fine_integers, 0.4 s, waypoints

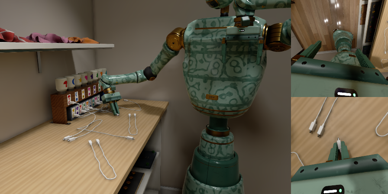R 221 -546 17, 13 49 -87, 97 -25 0, 11. L 294 141 359, 0 0 -100, 0 -100 0, 110. Base. Camera 1195 317 412, -81 -54 -22, -56 83 0
22122,-54602,1738,-21834,-16900,-5880,1076,29448,14104,35859,-31415,-28,11,11000,0,0,0

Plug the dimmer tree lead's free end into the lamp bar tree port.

22085,-54553,3197,-21839,-16907,-5879,0,29469,14078,35854,-31415,-29,10,11000,-2,-3,-1
